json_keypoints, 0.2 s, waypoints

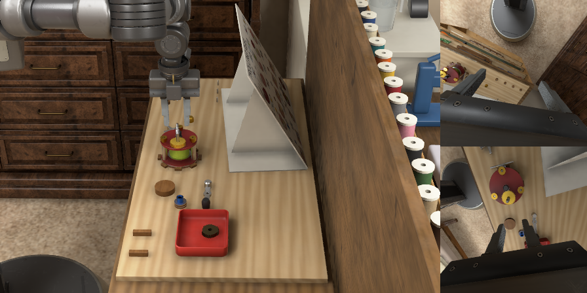R 458 -284 1032, 0 0 -100, 97 -23 0, 35. L 308 78 1149, 0 0 -100, 0 100 0, 110. Base. Camera 243 -1721 1912, 18 82 -55, 98 -22 -1
{"right": {"points": [457.3, -284.3, 1152.1, 430.6, -278.1, 1032.1, 484.5, -290.7, 1032.2]}, "left": {"points": [307.7, 78.1, 1268.6, 307.6, 142.9, 1148.5, 307.8, 12.9, 1148.8]}, "base": [0.0, 0.0, 0.000]}

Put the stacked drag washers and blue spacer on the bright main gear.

{"right": {"points": [448.5, -338.3, 1151.6, 421.6, -331.7, 1031.5, 475.4, -344.8, 1031.6]}, "left": {"points": [308.0, 77.3, 1269.2, 308.0, 142.3, 1149.2, 308.1, 12.3, 1149.2]}, "base": [0.1, 0.0, 0.000]}
